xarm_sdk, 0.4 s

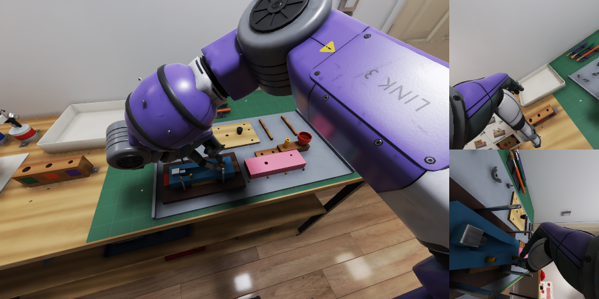R 434 -71 77, -37 -63 -69, 83 -55 6, 0, tips 15 36 124, 16 54 126, 6 45 65, -10 42 58. L 477 353 328, 0 0 -100, -100 0 0, 96, tips 15 12 123, 21 -106 124, 4 -106 125, -13 -107 122. Base. Head -14 48. Camera 176 -19 425, 65 -16 -74, -24 -97 0
right.set_servo_cartesian([434.4, -71.1, 76.5, 174.9, 46.4, 52.8])
right.set_gripper_position(0)
right.move_thumb(14.7, 36.1, 124.3)
right.move_index(16.2, 54.2, 125.9)
right.move_middle(6.5, 45.0, 64.5)
right.move_ring(-10.0, 41.9, 57.8)
left.set_servo_cartesian([477.1, 352.8, 327.7, 180.0, 0.0, -89.9])
left.set_gripper_position(850)
left.move_thumb(15.1, 12.0, 123.1)
left.move_index(21.1, -105.7, 124.2)
left.move_middle(4.0, -106.2, 125.3)
left.move_ring(-12.5, -106.9, 121.5)
base.move(0.0, 0.0, 0.0)
head.move(-14.0, 48.0)

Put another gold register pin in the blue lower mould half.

right.set_servo_cartesian([434.4, -71.1, 74.0, 174.8, 46.4, 52.8])
right.move_thumb(15.8, 44.2, 121.3)
right.move_index(17.2, 45.2, 122.9)
right.move_middle(6.5, 44.9, 64.4)
right.move_ring(-9.9, 41.2, 58.5)
